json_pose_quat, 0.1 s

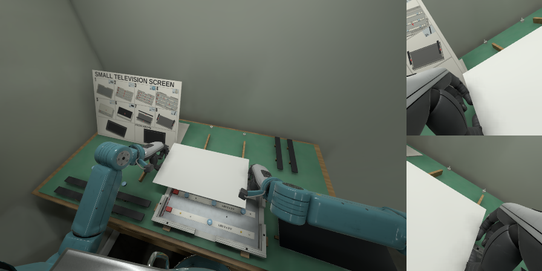R 406 -105 41, 8 23 -97, 99 -13 5, 10, tips 17 29 106, 18 64 107, 6 44 75. L 441 218 43, 3 -24 -97, -100 8 -5, 9, tips 17 -29 106, 18 -64 108, 6 -43 74. Base. Head 9 47. Camera 144 13 549, 68 11 -73, 16 -99 0
{"right": {"position": [0.406, -0.105, 0.041], "rotation": [0.063, -0.743, -0.657, -0.107], "gripper": 0.010, "thumb": [0.017, 0.029, 0.106], "index": [0.018, 0.064, 0.107], "middle": [0.006, 0.044, 0.075]}, "left": {"position": [0.441, 0.218, 0.043], "rotation": [0.072, 0.673, -0.730, 0.097], "gripper": 0.009, "thumb": [0.017, -0.029, 0.106], "index": [0.018, -0.064, 0.108], "middle": [0.006, -0.043, 0.074]}, "base": [0.000, 0.000, 0.000], "head": [0.164, 0.818]}

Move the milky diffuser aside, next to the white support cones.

{"right": {"position": [0.434, -0.144, 0.042], "rotation": [0.063, -0.744, -0.657, -0.107], "thumb": [0.022, 0.029, 0.107], "index": [0.017, 0.064, 0.107]}, "left": {"position": [0.469, 0.169, 0.043], "rotation": [0.073, 0.673, -0.730, 0.099], "thumb": [0.023, -0.029, 0.107], "index": [0.017, -0.063, 0.108], "middle": [0.006, -0.043, 0.075]}}
